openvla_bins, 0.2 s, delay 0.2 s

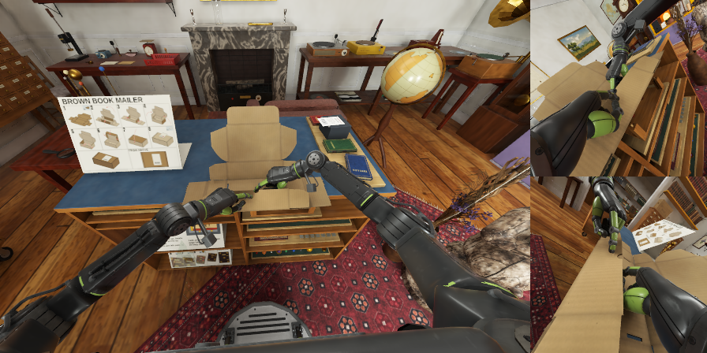R 24 62 710, -26 65 72, -96 -24 -13, 0, tips 33 78 95, 29 111 121, 5 40 64, -10 38 59, -22 37 55. L -100 114 622, 26 41 87, -61 77 -18, 0, tips 32 -78 95, 28 -111 121, 6 -40 64, -10 -38 59, -22 -37 55. Base. Head -4 47. Camera 1393, 0 -68 -73

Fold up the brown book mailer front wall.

128 128 128 128 128 128 0 128 128 128 128 128 128 128 128 128 128 128 128 128 128 128 127 133 106 128 133 133 0 128 128 128 128 128 128 128 128 128 128 128 128 128 128 128 128 128 128 128 128
